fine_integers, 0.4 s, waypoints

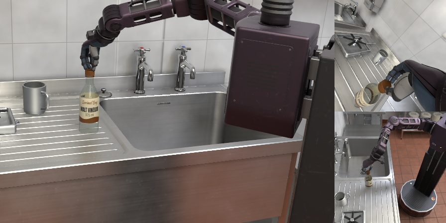R 653 -285 1115, 2 0 -100, 89 -45 2, 14, tips 8 28 102, 19 54 104, 3 56 104, -10 53 102, -23 54 92. Camera -148 1096 1584, 33 -87 -35, -92 -38 8
65267,-28456,111468,26670,16466,314,1416,783,2820,10213,1871,5382,10424,342,5609,10450,-1043,5262,10239,-2311,5376,9184

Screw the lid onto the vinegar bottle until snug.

65335,-28433,109687,29969,9416,-39,0,1592,5170,9112,1701,4078,9948,385,4789,10151,-1040,5293,10231,-2316,5369,9186
